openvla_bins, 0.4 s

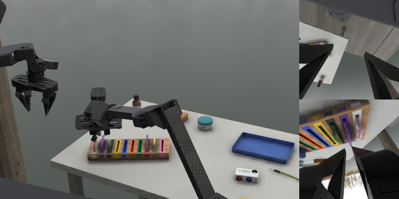R -162 114 1710, 5 41 91, -100 3 4, 14. L -358 32 1601, 2 87 50, -91 -19 36, 66. Camera 941, -5 -90 -44

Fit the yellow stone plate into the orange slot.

193 118 127 106 130 129 53 128 128 128 128 128 128 255
